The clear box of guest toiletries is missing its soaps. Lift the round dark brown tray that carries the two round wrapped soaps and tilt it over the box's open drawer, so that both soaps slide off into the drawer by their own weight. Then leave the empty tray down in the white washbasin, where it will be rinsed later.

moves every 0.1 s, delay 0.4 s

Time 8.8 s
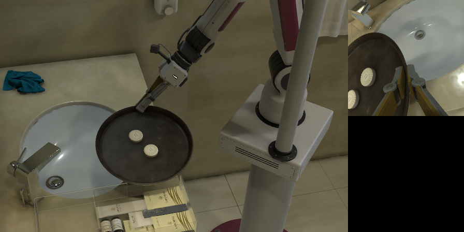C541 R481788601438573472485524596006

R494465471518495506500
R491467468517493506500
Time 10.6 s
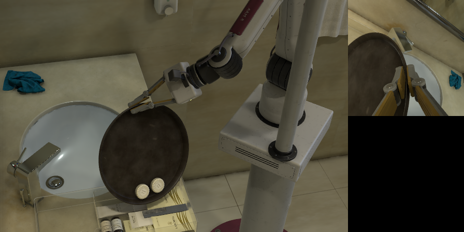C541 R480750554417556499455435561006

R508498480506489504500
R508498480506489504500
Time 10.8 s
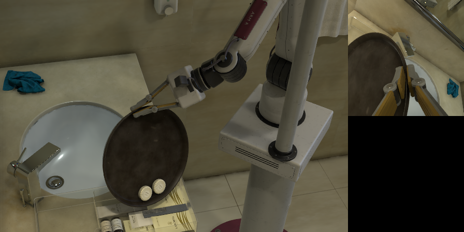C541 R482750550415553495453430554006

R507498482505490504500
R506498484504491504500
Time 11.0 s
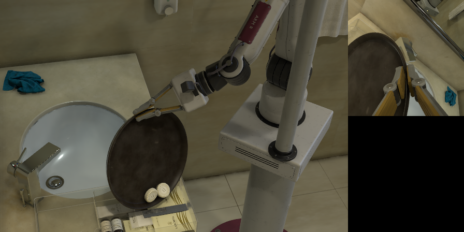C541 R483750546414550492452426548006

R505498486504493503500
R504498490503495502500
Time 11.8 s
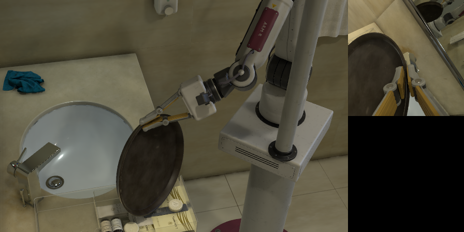C541 R488749537413545480451418531006

R497496509497502499500
R493491519494504497500
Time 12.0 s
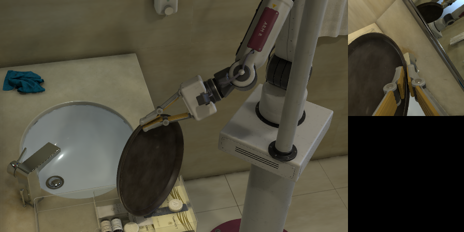C541 R488749536413544480451418531006

R487486535490507495500
R482482546487509494500
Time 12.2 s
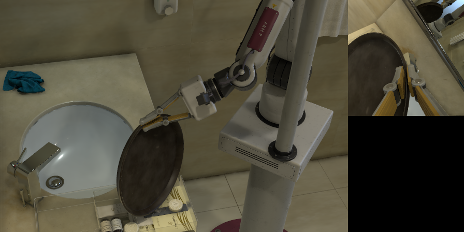C541 R488749536413544480451418531006

R478482557485511493500
R477485564484513493500
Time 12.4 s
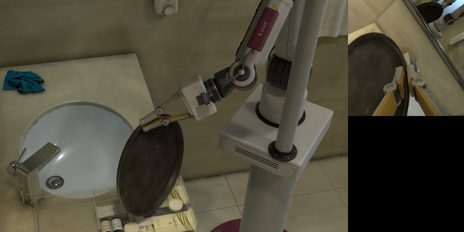C541 R487749537413545480451418531006

R476490568484514493500
R476496570484515493500
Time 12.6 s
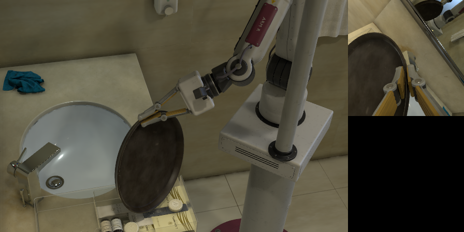C541 R486747541413546481450421536006

R476503570485515493500
R476511570487515493500
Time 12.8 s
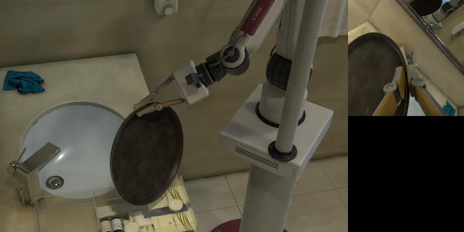C541 R482745549414548481449426545006

R476518568488515492500
R477525566489515492500
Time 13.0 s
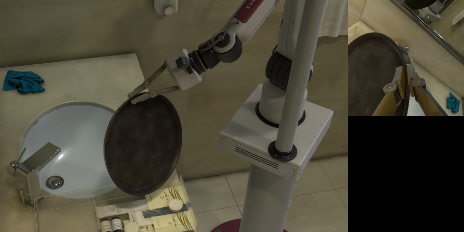C541 R478743559415551483449433554006

R477530563490515492500
R477535562491514492500
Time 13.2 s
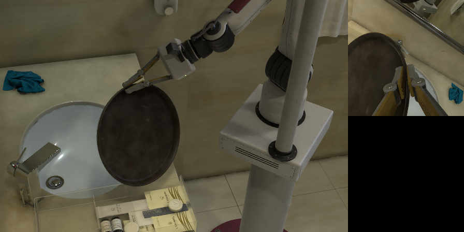C541 R474743570417553485451440563006

R477540559491513491500
R477543557491513491500
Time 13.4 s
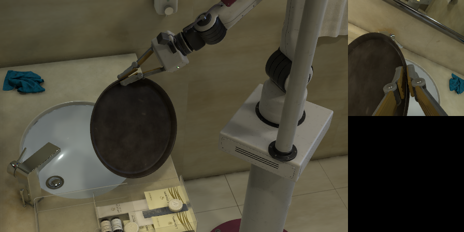C541 R470745580418556488453447571006

R476546554490513491500
R474547551490513491500
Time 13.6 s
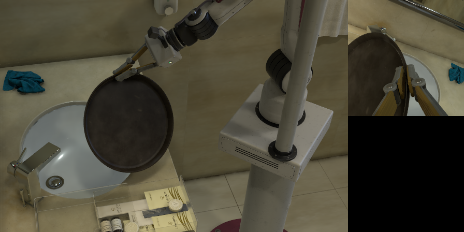C541 R466749590420559491457453577006

R472551547490512491500
R471553543489512492500
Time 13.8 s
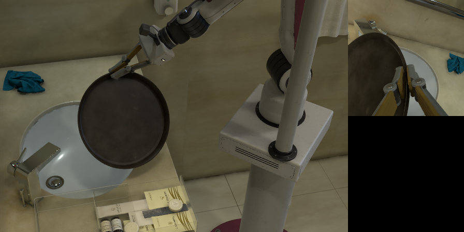C541 R461755599422562493460459582006

R470556539489511492500
R470557535488511493500
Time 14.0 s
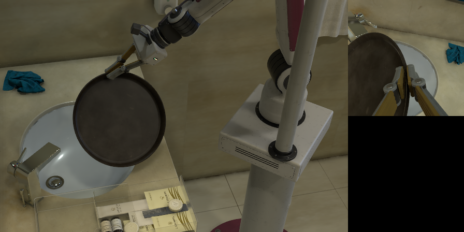C541 R457762607425566495464465586006

R470560529488510494500
R471563524488509494500
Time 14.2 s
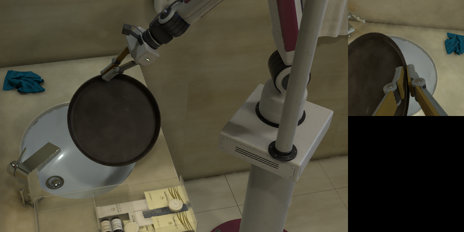C541 R453770615428570497468471590006

R472566518489508494500
R474568513489507494500
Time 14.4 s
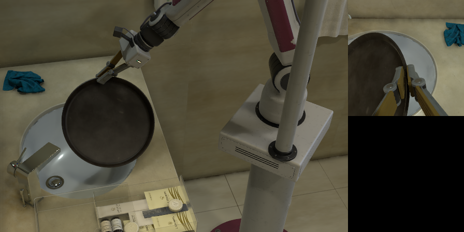C541 R448778621432573497472478593006

R476568509489506494500
R478567505489506494500
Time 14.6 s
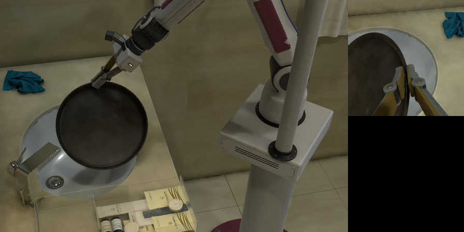C541 R443787626434575496477484596006

R481563502490505495500
R485557499491504496500
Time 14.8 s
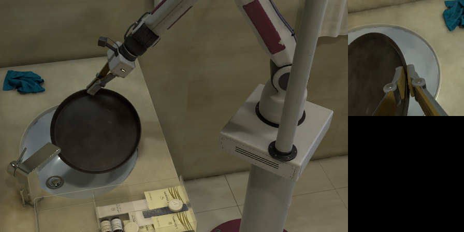C541 R438797629437577495481491598006

R488549497493503497500
R491541496494502497500
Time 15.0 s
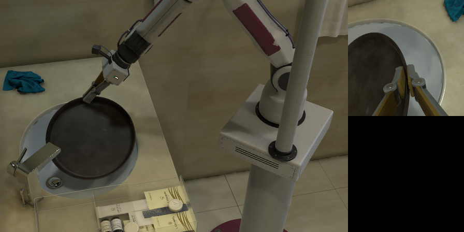C541 R434808631439579493484497599006

R493534497495502498500
R494529497496501498500
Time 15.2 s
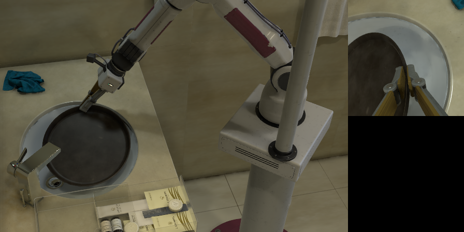C541 R431818631442581491488502599006

R496526498497501499500
R496524498497501499500
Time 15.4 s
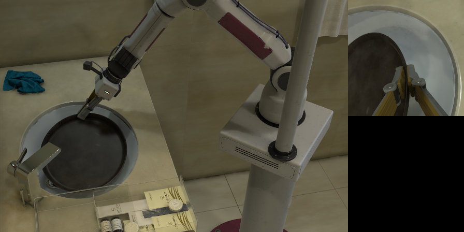C541 R429827631443582489490506599006

R497523498497501499500
R497522499499500498500
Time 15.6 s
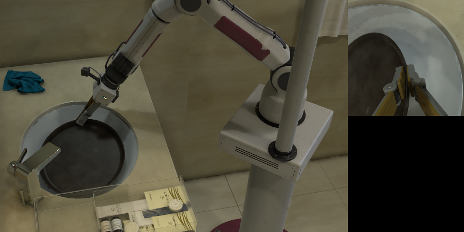C541 R427831631444582488491508599006

R498522499500500498500
R498521499
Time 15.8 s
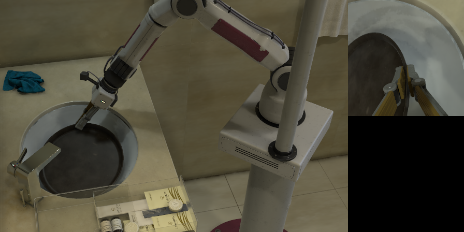C541 R426837630445583487492510599006

R498520499501500499500
R497517499502500499500
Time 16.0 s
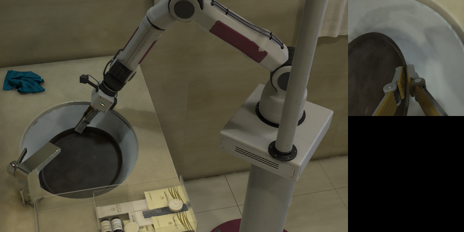C541 R426840630445582485492513599006

R498512499
hold
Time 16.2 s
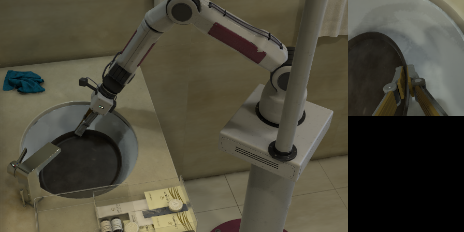C541 R426843630446583485493514599006

R499503499
hold
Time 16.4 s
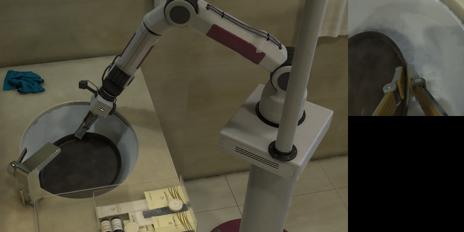C541 R425847630447583483493515599007

hold
hold
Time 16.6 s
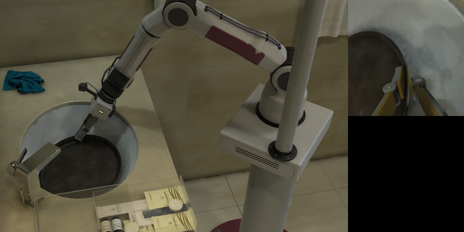C541 R425849630447583483494516599007

R499502499503499500510
R499502499503499500508
